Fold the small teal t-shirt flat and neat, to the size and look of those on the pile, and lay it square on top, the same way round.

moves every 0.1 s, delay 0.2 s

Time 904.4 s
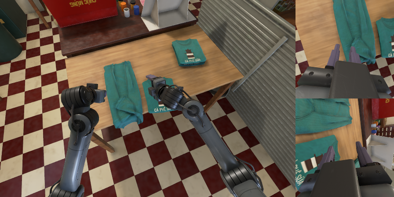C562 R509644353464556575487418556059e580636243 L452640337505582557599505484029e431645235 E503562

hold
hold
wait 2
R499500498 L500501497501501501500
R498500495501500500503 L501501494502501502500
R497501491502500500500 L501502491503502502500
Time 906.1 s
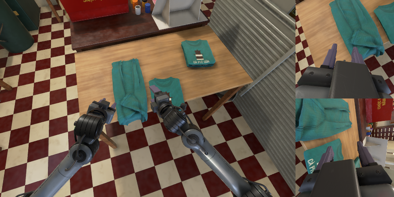C562 R507647335465545582490411545065e590639228 L457645320502567574590531469042e395638223 E505562

R497503490503500500500 L508504490505505503500e468458541
R498503492502500500500 L506505490504504503500e482462542
R499503493502500501500 L500506491503502503500e491466540
R499503493502500501500 L500506492502502503500e502476536
R498503492502500500500 L500506491502503504503e512484534
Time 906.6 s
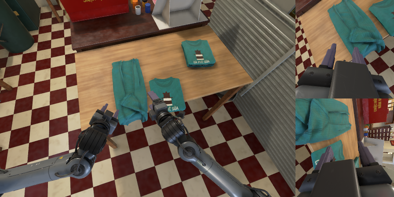C562 R505649329464541584492409540068e591640224 L459647315504560580585541466046e379615245 E505562

R498503492502500500500 L503506491503504504500e514506511
R498504491503500500500 L502506492505504505500e513532478
R498505489503500501500 L500508490505503505500e510537464
R498505488503500501503 L501508489505503506504e509531463
R496506488504500501500 L503508490507504510500e513532461
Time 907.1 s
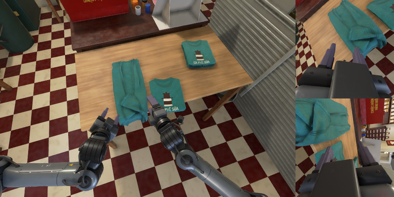C562 R504650324464536586492407536068e592641220 L460650310504554584579550464049e384621244 E505562

R497508488505500501500 L503510489508505513504e516529461
R498510485505500501500 L504512486508504515500e517525464
R498510485506500501500 L505512486509503516504e518521467
R498511486506500501500 L506511488509503516500e517518467
R499512487505500501500 L507511489508504516504e516515467
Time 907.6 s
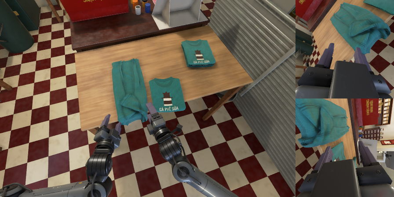C562 R502655317463527589494404527071e592643213 L462656304499542591561573467061e392636224 E505562

R499513487505500501500 L507512490508504516500e514512468
R499513488506500501503 L507513490508504516503e514509469
R498514488506500501500 L506513491508504516500e513506470
R499514490505500502500 L506513492508504516504e513505472
R498516491505500502500 L506514494508504516500e513504475
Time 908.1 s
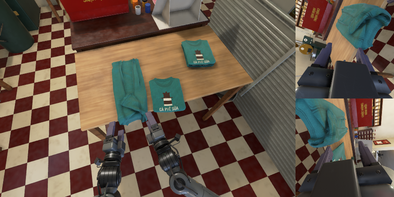C562 R502662310463517591496401516071e591644206 L465663298495526596532592477068e401642206 E505562

R498516492506500501500 L505515496508503515504e513503479
R498515494505500501500 L504515497508503514500e512502484
R499516496505500501500 L503515499507503512500e510503489
R499517497505500501500 L502516501506502507500e510504496
R498518497504500501500 L502518501505501503500
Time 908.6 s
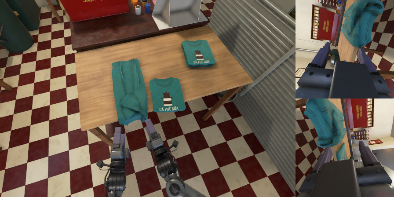C562 R501671306462506592499400506074e588645203 L468671296496510599504599490076e408644196 E505562

R498517498503500501500 L502517501505500501500
R499516498503500500500 L501516501505500501500
R500515499503500500500 L500515502504500501500
R500514499502500501500 L500513502503500501500
R499511500502500501500 L500511502502500500500
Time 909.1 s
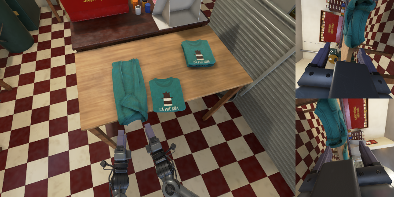C562 R500680304462500593500400499074e583647203 L469680297497500600500600500076e413646196 E505562

R499509500 L500509502502500500500
R500507500501500500500 L500507502
R500505500 L500505501501500500500
hold
hold
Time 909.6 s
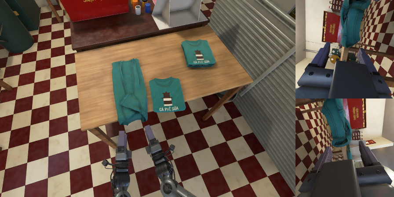C562 R500685304462497592501400497074e579648203 L469685297497497600500600503076e417647197 E505562

hold
R500503500 L500503500
R500510500e498509499 L500511500e501509501
R500518500e498518499 L500519500e501518501
R500524499e498522500 L501523500e502522501
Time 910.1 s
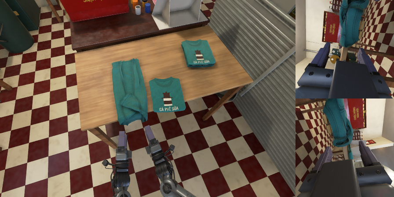C562 R500686304462497592501400497074e579648203 L468686297497496600499600504076e418647198 E505562

R500523500e498521501 L501522500e502521501
R500521500e499520501 L500521500e501520500
R500517500e501519500 L500517500e499519500
R500510500e504517500 L500510500e496517500
hold
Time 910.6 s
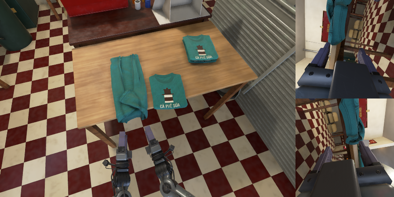C562 R500687304462497592501400497074e578648203 L469687297497496600500600504076e418647198 E505562

hold
hold
hold
hold
R500500500501500500500
R500500502502500500503 L500500501502499501500
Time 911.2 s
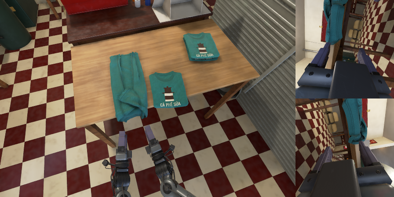C562 R500685304462497592501400497074e579648203 L469685297497496600500600504076e417647198 E505562

R500499503503500501500 L500499502503499501500
R500499503503500501505 L500499502503500500503
R499499504504501501500 L500499502504500501500
R499498504505501501500 L500498502505499501506e511502499
R500498505506500502500 L499498503506499501500
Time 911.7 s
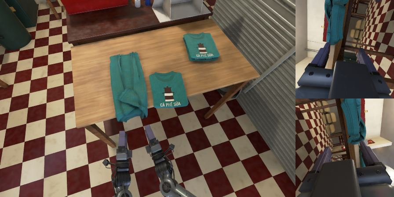C562 R500685306462492592502400492079e576649204 L469685298496492600498600508076e420648199 E505562

R501498506507500502505 L499498504507499501500e514502498
R499497507508501502500 L500497505508499502500e517503499
R499497507508501502503 L499497504508499502506e518502501
R499497506508500502500 L499496504508499502500e519502501
R499496506509500502503 L499496504509498502503e522502501
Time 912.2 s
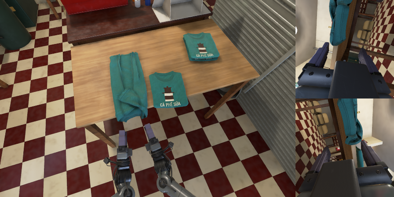C562 R499683309464478591505402479087e568649207 L468683300495479598495598521087e428649198 E505562

R499496506509500502500 L500497504509499502500e522502504
R499496506509501502503 L499496504509499502503e522501506
R499495506509501502500 L498496504509499502500e523500505
R498496505508500502500 L499496504508499501500e523500505
R500498503505500502500e486499503 L500498502505499501500e514500503
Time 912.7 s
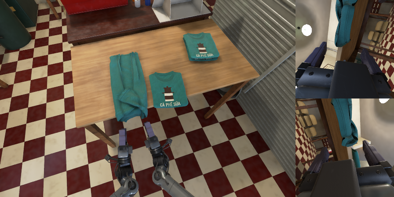C562 R499681312466462586509408462093e556649212 L468681302494462592491592537094e441650200 E505562

hold
Re502501491
hold
R499498502502500500500e496500498 L499498502502500500500
R498496505505500501500 L499496505505500501500
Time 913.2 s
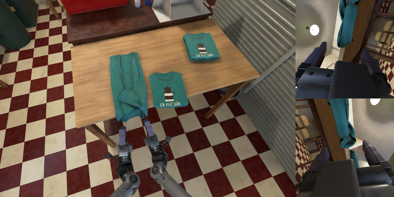C562 R499680313467456583511411457093e552649211 L468681303493456590489590543094e444650201 E505562

R498495506507500501500 L498495506507500501500
R498495506506500501500 L498494505507500501500
R499494504506500501500 L499494504506500502500
R499493502506500502500 L499494502506500502500
R499492501504500501500 L499492501
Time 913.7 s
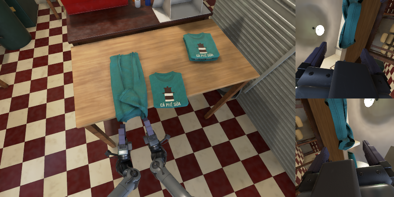C562 R498678315467447578512415448093e546647216 L467678305494447585488585552094e451649207 E505562

R500490501 L500490501
R501488499500500500500 L499488499
R500486498 L500486499e483502489
R500485499 L500485500e483502489
R500485501 L500485501
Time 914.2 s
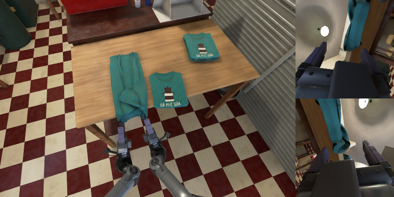C562 R498673316468443576513418444093e548648215 L467673306495444582487582555094e446650205 E505562

R500485501499500500500 L500485501499500500500
R500485501497500499500 L500485501498500499500
R499486501497500499500 L500486501497500499500
R500487501497500500495 L500487501497500499494
R499489502496500499500 L499488502496500499500
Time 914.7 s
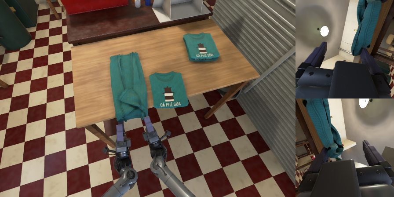C562 R498664316468446577512416446093e558649211 L467664306494446584487584553094e435650201 E505562

R499491503495500499489 L499491503495500499488
R499494504494500499500 L499494503494500499500
R500496504493500498484 L499496504493500499484
R499497504493500498500 L499498505493500498500
R499498505493500498497 L499498505493500498496
